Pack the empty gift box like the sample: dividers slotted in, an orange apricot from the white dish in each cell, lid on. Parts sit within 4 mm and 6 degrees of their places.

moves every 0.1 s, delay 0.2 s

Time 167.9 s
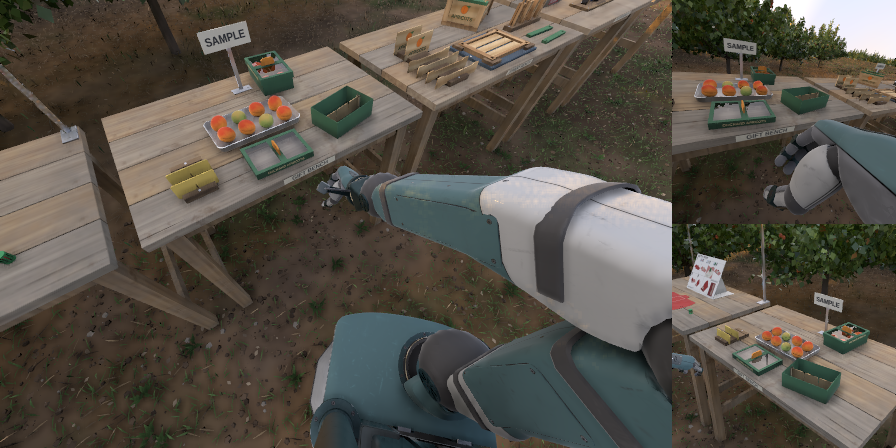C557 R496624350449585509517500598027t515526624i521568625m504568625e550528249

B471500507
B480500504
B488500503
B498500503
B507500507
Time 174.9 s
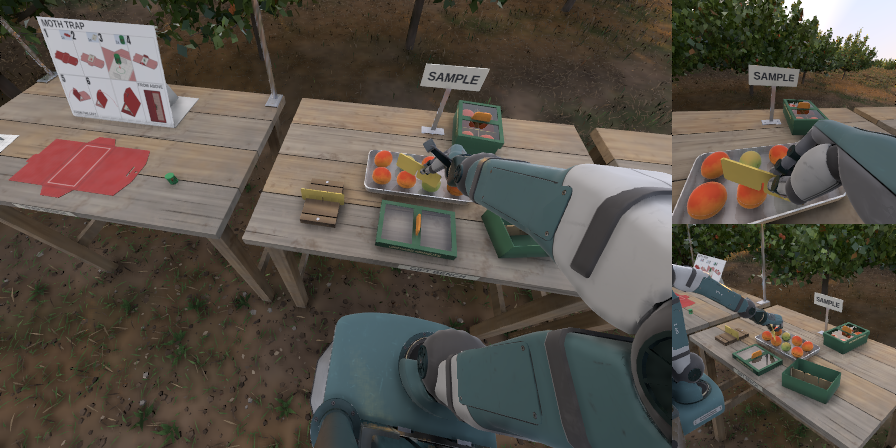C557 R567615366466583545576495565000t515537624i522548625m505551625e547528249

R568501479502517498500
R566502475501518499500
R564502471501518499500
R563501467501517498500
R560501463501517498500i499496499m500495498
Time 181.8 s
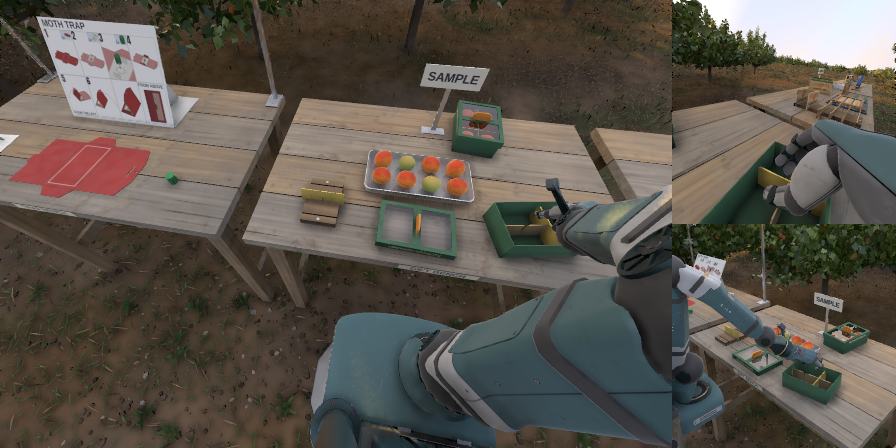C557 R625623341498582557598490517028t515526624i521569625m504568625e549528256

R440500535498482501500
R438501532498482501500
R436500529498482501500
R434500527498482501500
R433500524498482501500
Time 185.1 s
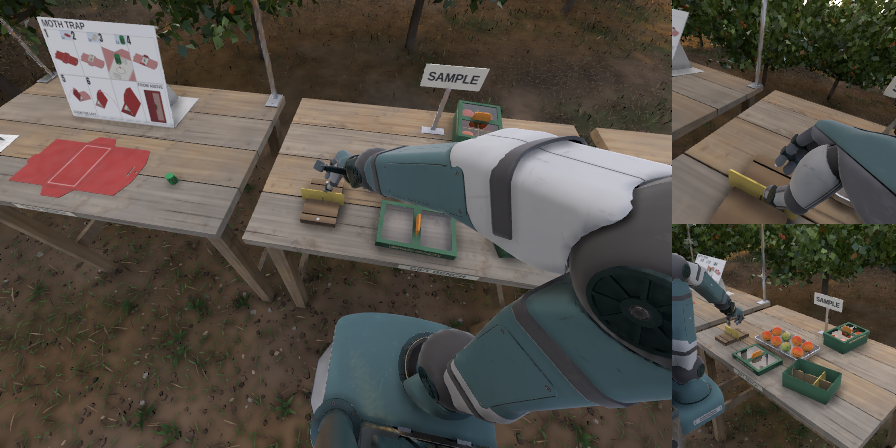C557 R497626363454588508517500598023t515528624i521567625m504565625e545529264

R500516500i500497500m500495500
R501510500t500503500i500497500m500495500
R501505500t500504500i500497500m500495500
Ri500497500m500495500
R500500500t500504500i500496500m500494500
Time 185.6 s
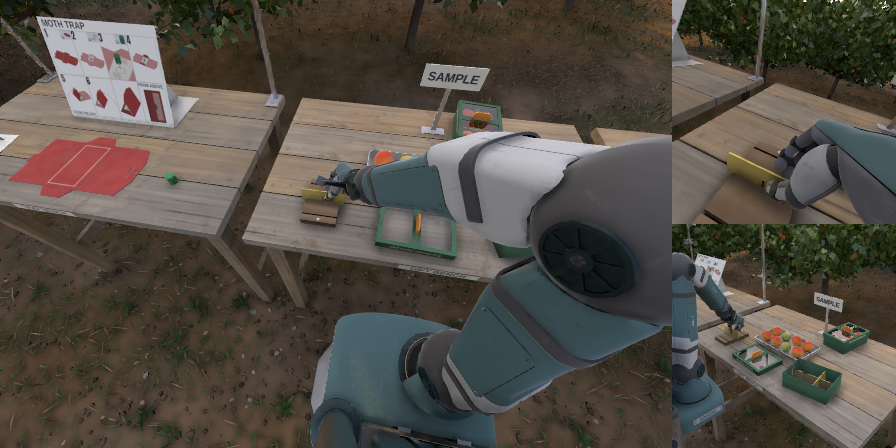C557 R497634362454588508517500598012t515533624i521562625m504558625e543529269

Rt500504500i500496500
Rt500504500i500496500
Rt500499500i500496500
Ri500496500
Ri500496500
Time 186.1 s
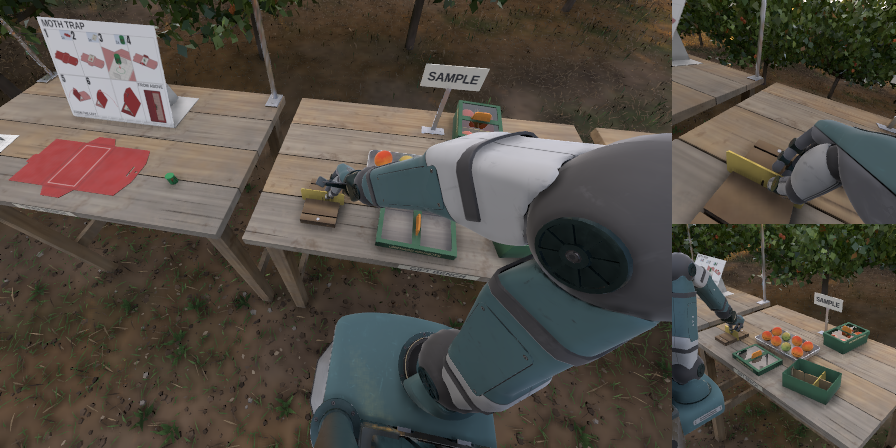C557 R497634363454588508517500598002t515537625i521557625m503552626e543529269

Ri500496500
R500498500t500505499i500499499m501497499
R500488500t501510497i499497498m501496498
R500476500t501514495i499495497m501495497
R499464500t501512496m500494497
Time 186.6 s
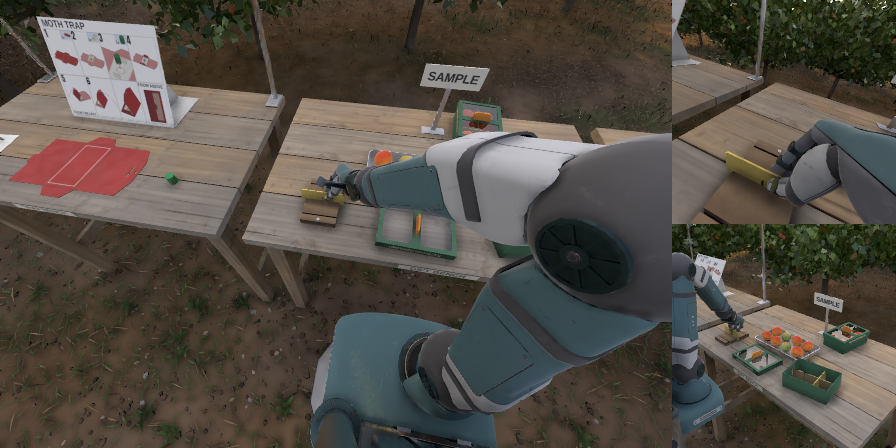C557 R497634362454588508517500598000t515536624i521552625m504551626e544529268

R496458503501500501500i500494497
R482467515501499502500
R467481529501497502500
R457494537500497503500
R458498535501498504500
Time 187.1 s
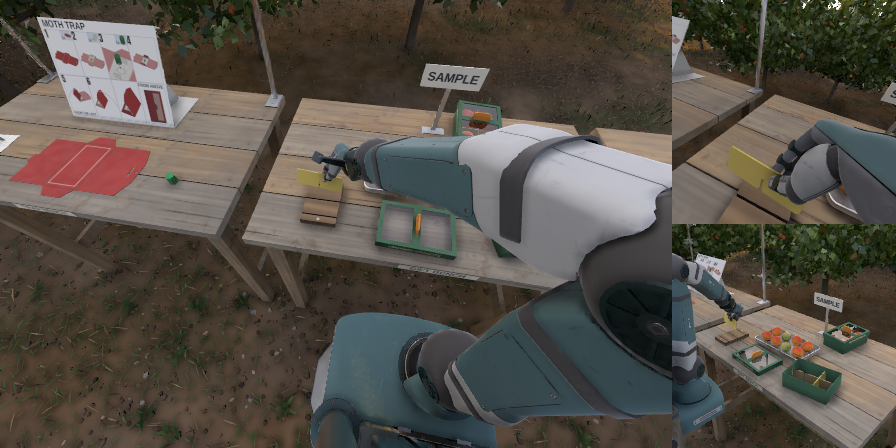C557 R492617367452588508516499599000t516539624i521552624m504550625e544529266

R467500527
R477501518501499502500
R488500509
hold
R500500500
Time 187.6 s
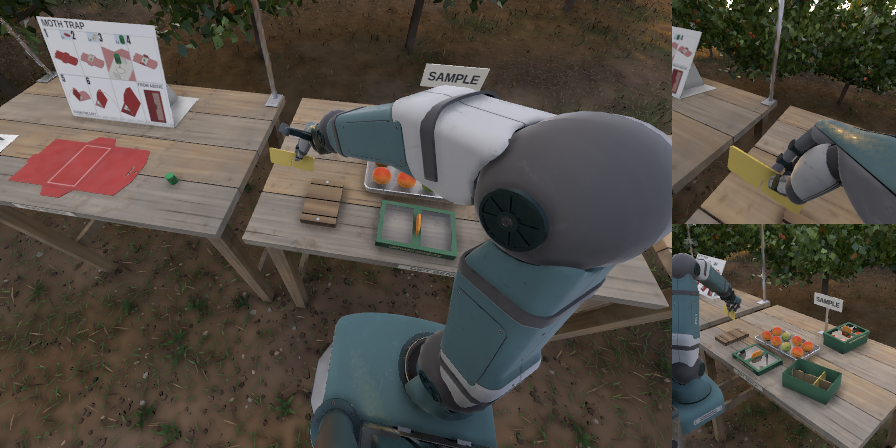C557 R475616381449586507513500599000t516539624i521552624m504550625e537532278

hold
hold
hold
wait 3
B500500498
B500500492
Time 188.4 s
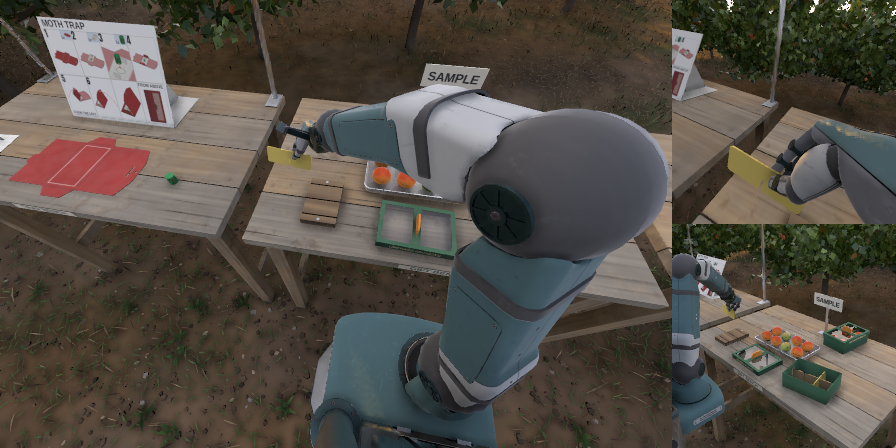C557 R475616381448585507513499599000t516539624i521552624m504550625e537532279

B500500482
B500500471
R502500500 B500500462
B500500453
R501499500 B500500446
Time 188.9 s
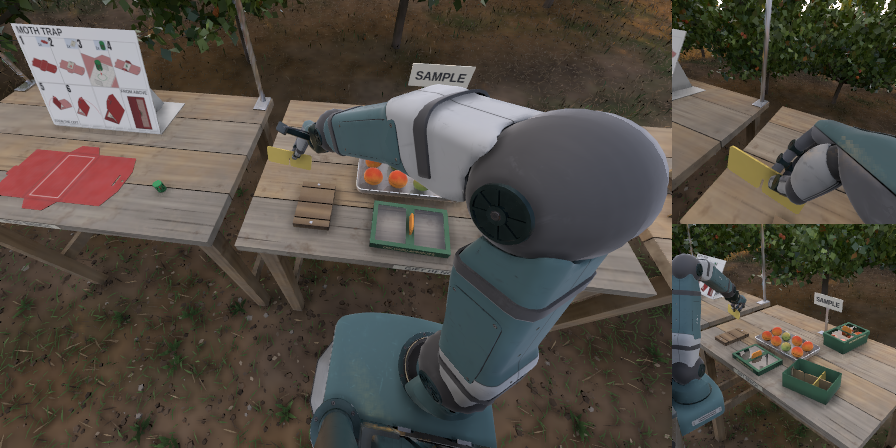C557 R475616381448585507513499599000t516539624i521552624m504550625e537532279

B500500439
B500500432
R501500501 B500500426
Rt499510497i499494498 B500500422
B500500419
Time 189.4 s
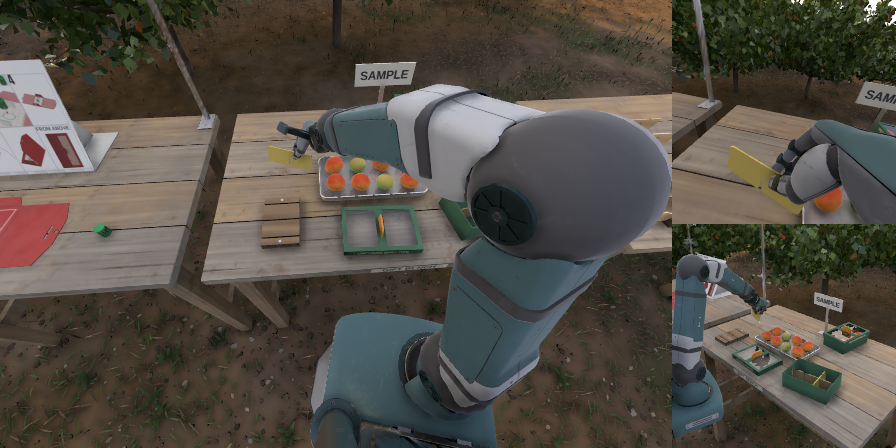C557 R475616381449585508513499599000t516539624i521552624m504550625e537532279

B500500417
B500500416
R501500500 B500500416
B500500417
B500500419
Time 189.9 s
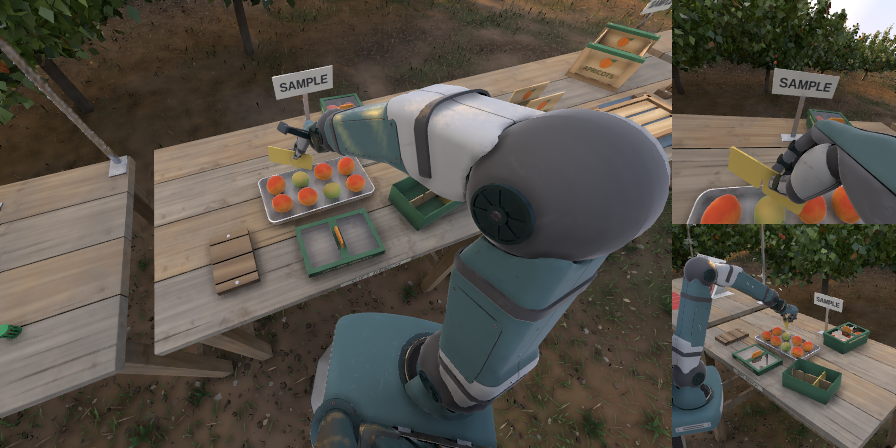C557 R475616381449585508513499599000t515539624i521552624m504550625e537532279

B500500422
B500500428
B500500434
R500500500 B500500440
R500500500 B500500447
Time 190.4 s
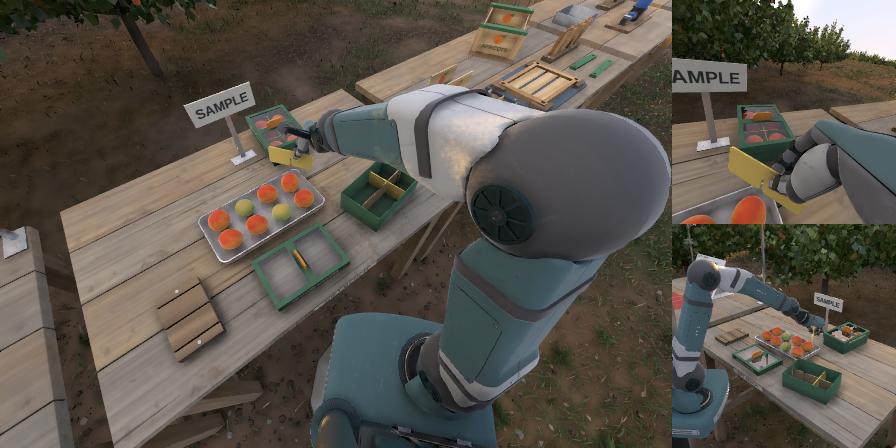C557 R475616381449585508513499599000t515539624i521552624m504550625e537532279

B500500456
B500500465
R500500499 B500500474
R499500499 B500500484
B499500493
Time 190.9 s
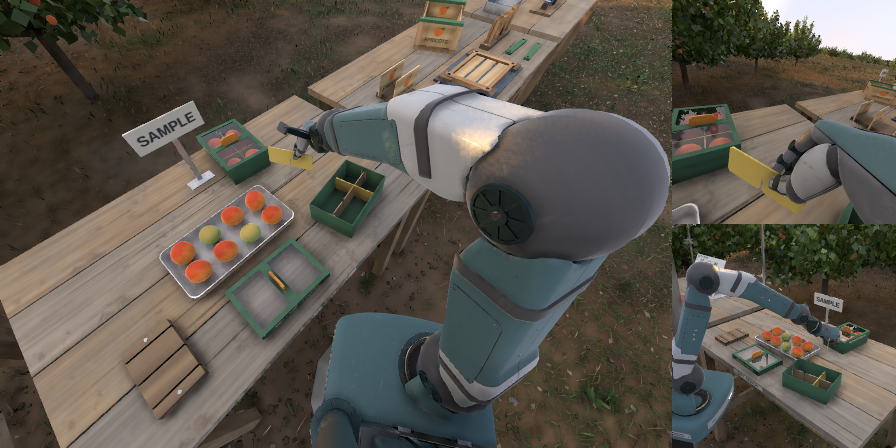C557 R475616381448585508513499599000t515539624i521552624m504550625e537532279

B494500492
B483500482
B470501467
R501498499 B458502453
B449503443
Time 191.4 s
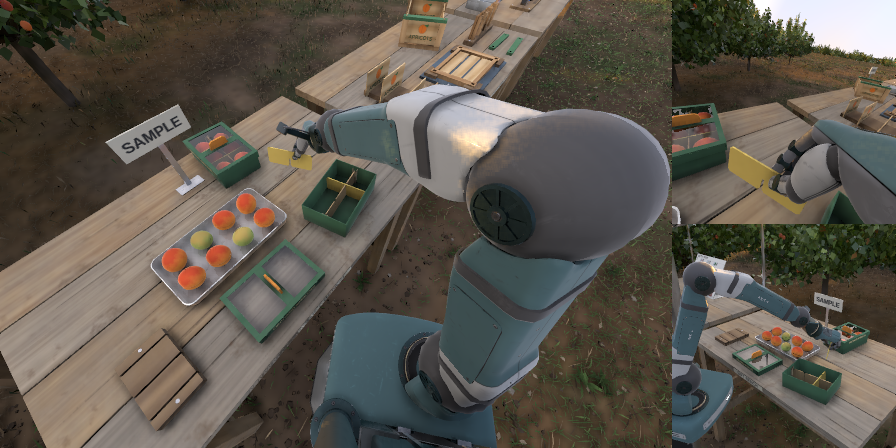C557 R475616381448585507513499599000t515539624i521552624m504550625e537532278

B441503436
B436504431
R501500499 B434504427
B434505427
B436504430
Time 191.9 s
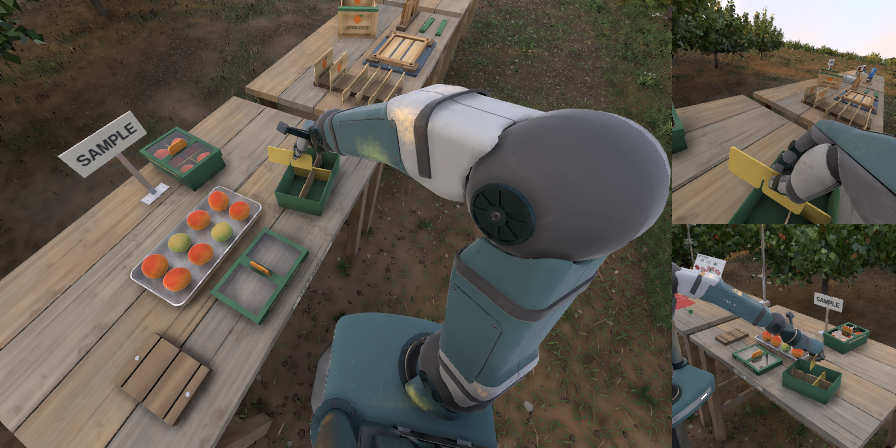C557 R475616381448585508513499599000t515539624i521552624m504550625e537532279

B441504436
B449503445
B459502455
R499500501 B470501468
B482501481
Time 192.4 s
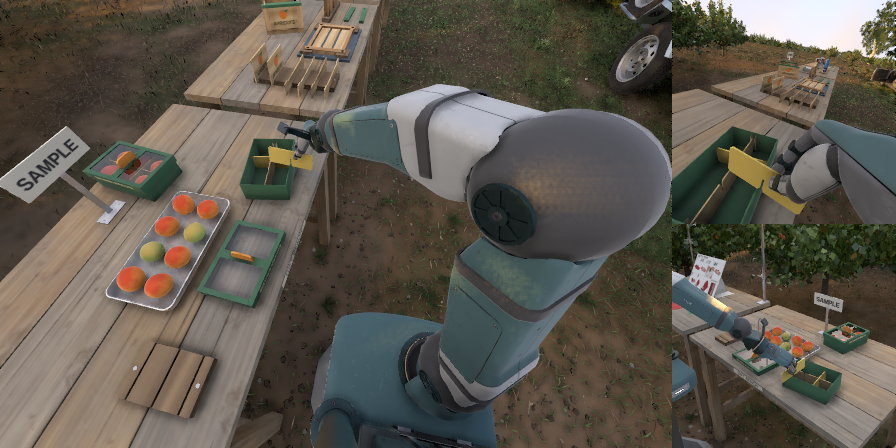C557 R475616381448585508513499599000t515539624i521552624m504550625e537532279

hold
R499501501
hold
hold
hold
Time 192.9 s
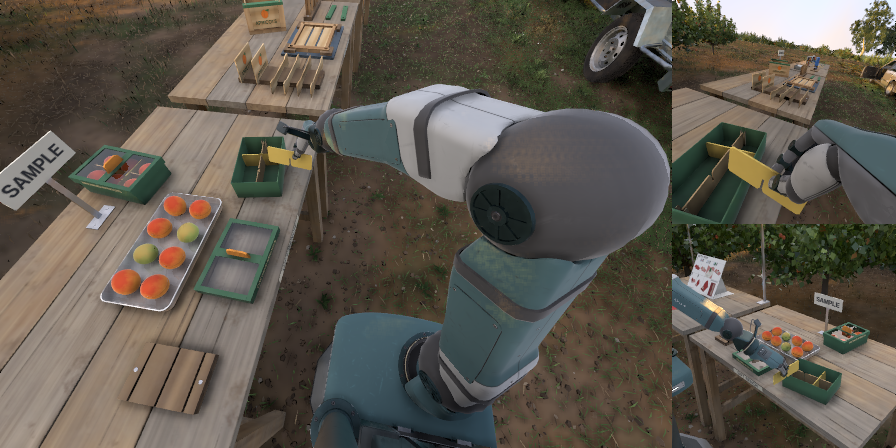C557 R475616381448585507513499599000t515539624i521552624m504550625e537532278

hold
R486500502502497499500
R470500505504493499500
R453501508507489498500
R445500510508487498500
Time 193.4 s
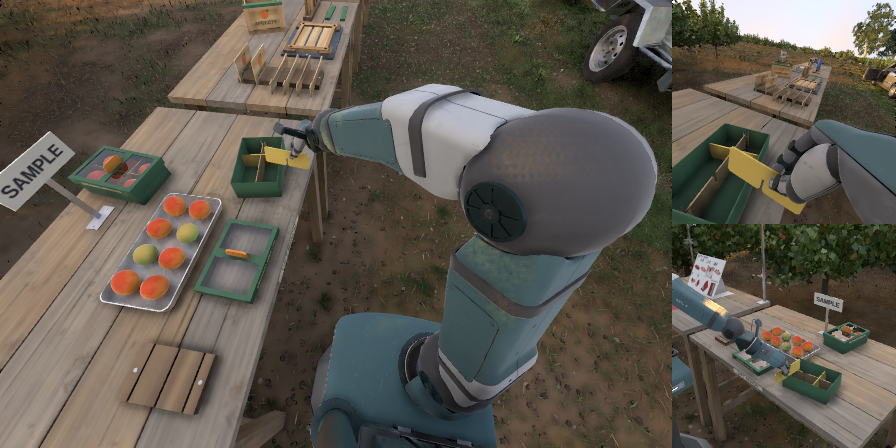C557 R469616382449586507508497600000t515539624i521552624m504550625e535533281

R452500508507489499500
R465501505505493500500
R481500501503496500500
hold
hold
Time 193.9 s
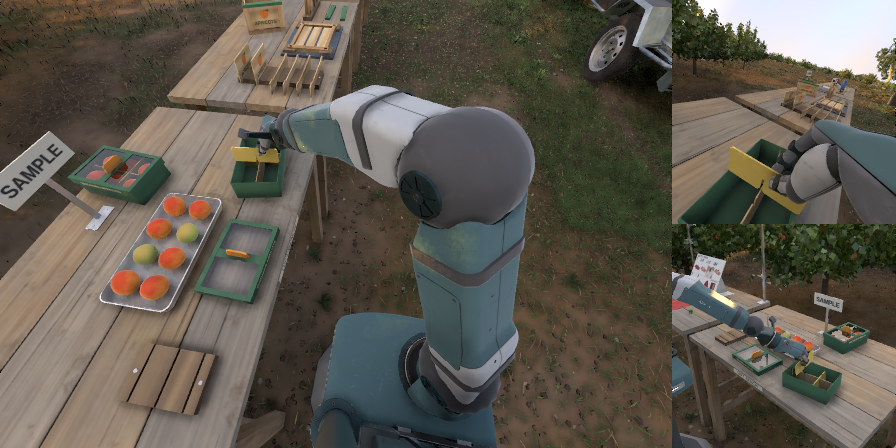C557 R449616386450586507492487599000t515539624i521552624m504550625e526538289

hold
R499505499
R499510499
R500510499
R501508500
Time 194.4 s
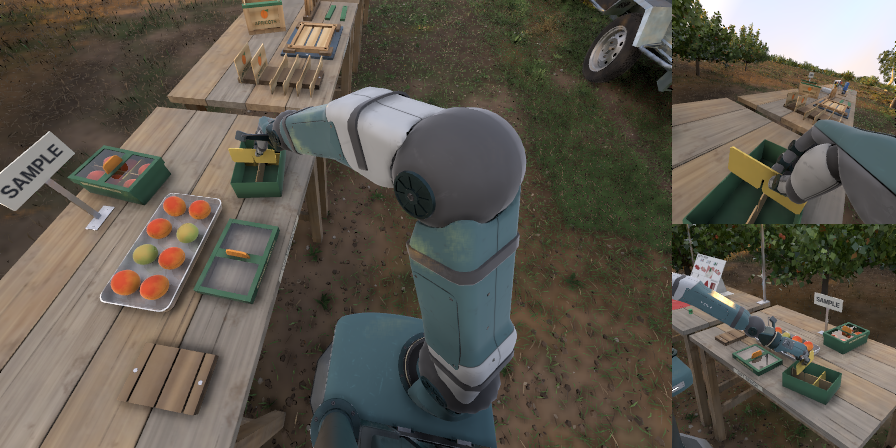C557 R448618386450586507491486599000t515539624i521552624m504550625e525539289

R501506500
R500504500
R501502500
R502502500
R502502500
